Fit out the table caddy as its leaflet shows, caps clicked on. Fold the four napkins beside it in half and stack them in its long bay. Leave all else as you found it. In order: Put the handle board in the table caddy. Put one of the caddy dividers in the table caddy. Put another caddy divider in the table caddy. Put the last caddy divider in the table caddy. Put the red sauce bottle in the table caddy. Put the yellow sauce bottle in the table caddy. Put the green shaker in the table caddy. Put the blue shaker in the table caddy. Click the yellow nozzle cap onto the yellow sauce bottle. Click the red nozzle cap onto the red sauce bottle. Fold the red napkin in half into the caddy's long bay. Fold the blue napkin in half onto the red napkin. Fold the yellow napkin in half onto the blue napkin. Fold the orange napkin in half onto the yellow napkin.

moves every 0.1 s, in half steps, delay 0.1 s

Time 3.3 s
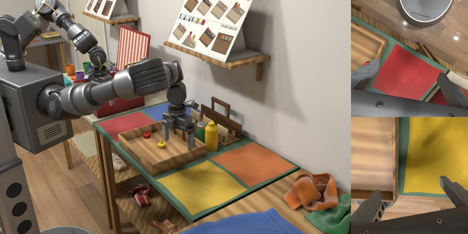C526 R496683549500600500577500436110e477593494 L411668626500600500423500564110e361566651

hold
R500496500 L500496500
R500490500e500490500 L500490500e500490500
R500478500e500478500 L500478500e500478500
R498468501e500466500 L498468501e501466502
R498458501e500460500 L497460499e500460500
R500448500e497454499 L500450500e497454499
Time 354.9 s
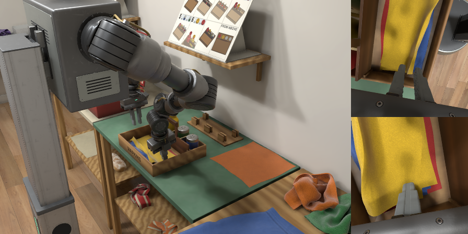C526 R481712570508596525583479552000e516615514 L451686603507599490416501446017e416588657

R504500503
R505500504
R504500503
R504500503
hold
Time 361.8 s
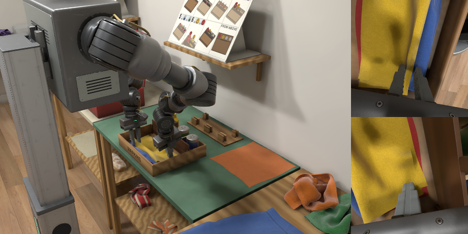C526 R487712575508596525583479552000e516613516 L448710600507599490416500446017e415604650

L495506496
L496506497
L496506497
L496506497
L497504499
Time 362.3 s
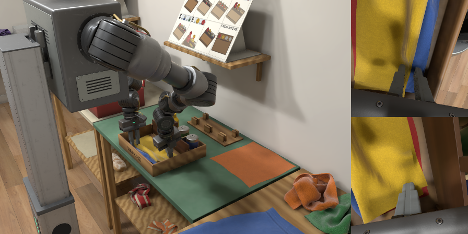C526 R487712575508596525583479552000e516613516 L447712599507599490416501446017e414606650

hold
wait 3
L500498500
L500494500
L501490502
L503488501
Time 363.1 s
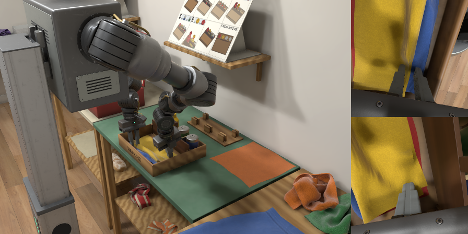C526 R487712575508596525583479552000e516613516 L447711599507599490416501446017e414605650

L503488501
L506490503
L510492506
L513494507
L512496505
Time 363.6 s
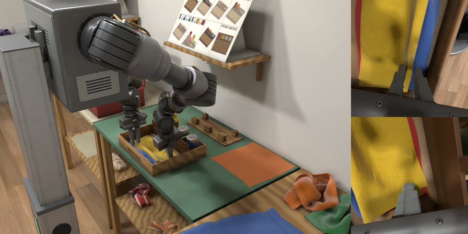C526 R487712575508596525583479552000e516613516 L449709600507599490416501446017e415603651

L510500506
L507502505
L506502503
L505500502
hold
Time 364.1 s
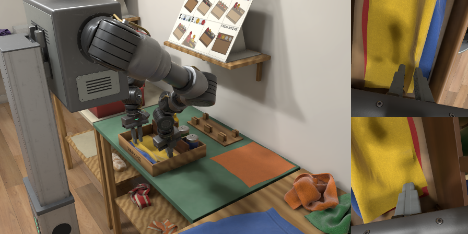C526 R487712575508596525583479552000e516613516 L451709602507599490416500446017e416603651

hold
L500500500
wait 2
L497502499
L497504499
L497504499
L499504498
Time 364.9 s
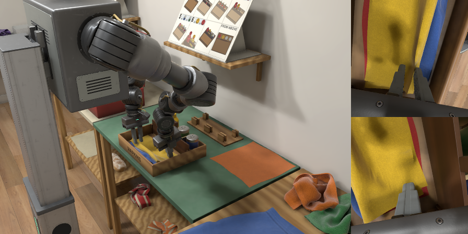C526 R487712575508596525583479552000e516613516 L451709602507599490416501446017e416603651

L499502498
hold
L499500498500500500482
hold
hold
hold
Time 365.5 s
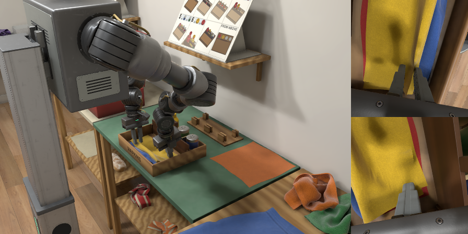C526 R487712575508596525583479552000e516613516 L450710601507599490416501446003e416604650

hold
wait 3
L501498502
L501496502
L503492501502500499500
L503492501
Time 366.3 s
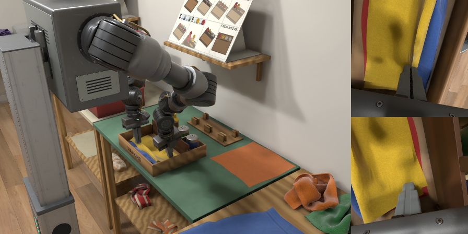C526 R487712575508596525583479552000e516613516 L451709602507599490416501446001e416603651

L504490503501500497500
L505488504503500496500
L506486503503500496500
L506488503503500496500
L506488503
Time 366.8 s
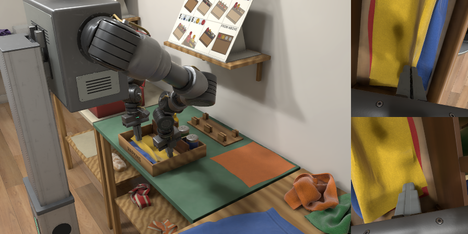C526 R487712575508596525583479552000e516613516 L452706603510599492416504446001e415602652

L508488502503500496500
L509488504503500496500
L507490505503500496500
L507488505503500496500
L506488503502500495500
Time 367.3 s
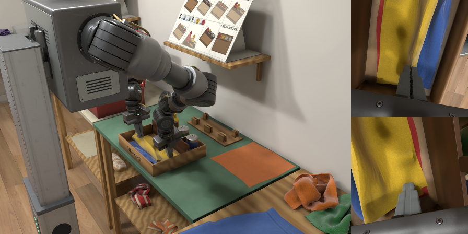C526 R487712575508596525583479552000e516613516 L454703604513599494416508447001e415600652

L506490503
L505492504501500497500
L505494504
L504496503502500499500
L503498501502500499500
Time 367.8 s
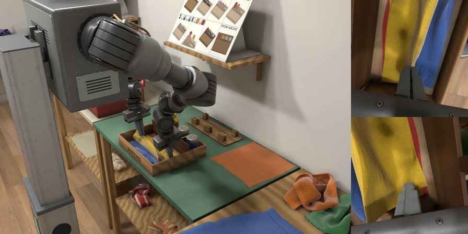C526 R487712575508596525583479552000e516613516 L455701605515599495416510447001e414599653

hold
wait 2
L499500498
L496502497501500497500
L495502496503500496500
L494504497504500495500
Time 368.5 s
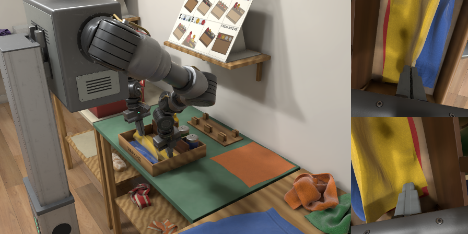C526 R487713575508596525583479552000e516613516 L455701604517599496416512447001e413600653

L493504495504500495500
L491506496503500494500
L493506495503500494500
L493506495503500494500
L493506495505500493500
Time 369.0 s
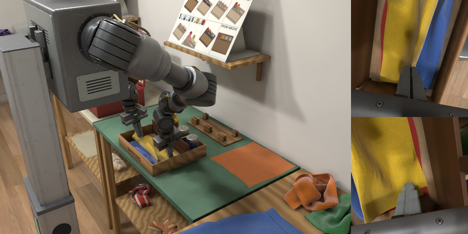C526 R487712575508596525583479552000e516613516 L453703603521598499417517447001e410602653

L493506495505500493500
L493508495502500492500
L494508497502500492500
L494508497505500493500
L494506497505500493500
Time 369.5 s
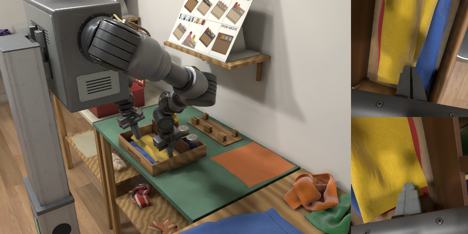C526 R487712575508596525583479552000e516613516 L451704602528596502418525448001e405605652

L495506496503500494500
L494508497503500494500
L495508496505500493500
L495508496505500493500
L494508494503500494500
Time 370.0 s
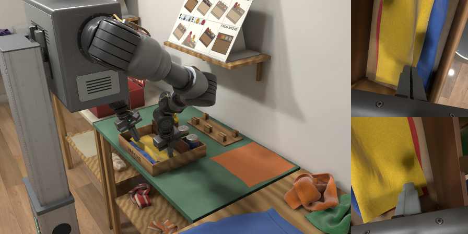C526 R487712575508596525583479552000e516613516 L450707601533594506420531449001e401608651

L494510497503500494500
L494510497503500494500
L496508497503500494500
L496504497503500496500
L497502499503500496500
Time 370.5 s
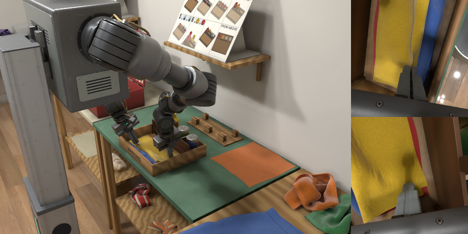C526 R487712575508596525583479552000e516613516 L448709600538592509422537450001e397611649

L499502498
hold
hold
hold
L502496499493500508500
